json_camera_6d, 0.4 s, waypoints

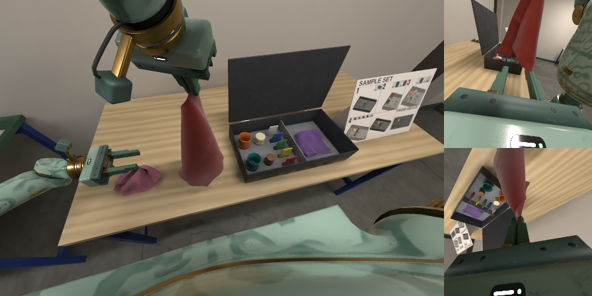R -57 -117 288, 12 14 98, -96 -23 15, 2. L -265 36 446, 98 -15 15, 21 80 -56, 40. Base. Head -14 55. Camera 605, 0 -57 -82
{"right": {"position": [-0.057, -0.117, 0.288], "rotation": [-0.246, 0.963, -0.108, -0.962, -0.229, 0.147], "gripper": 0.002}, "left": {"position": [-0.265, 0.036, 0.446], "rotation": [0.033, -0.581, -0.813, 0.213, 0.799, -0.562], "gripper": 0.040}, "base": [0.000, 0.000, 0.000], "head": [-0.242, 0.961]}

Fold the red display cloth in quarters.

{"right": {"position": [-0.057, -0.118, 0.285], "rotation": [-0.024, 0.995, -0.095, -1.000, -0.024, 0.002], "gripper": 0.000}, "left": {"position": [-0.265, 0.036, 0.446], "rotation": [0.033, -0.581, -0.813, 0.213, 0.799, -0.562], "gripper": 0.040}, "base": [0.000, 0.000, 0.000], "head": [-0.242, 0.961]}
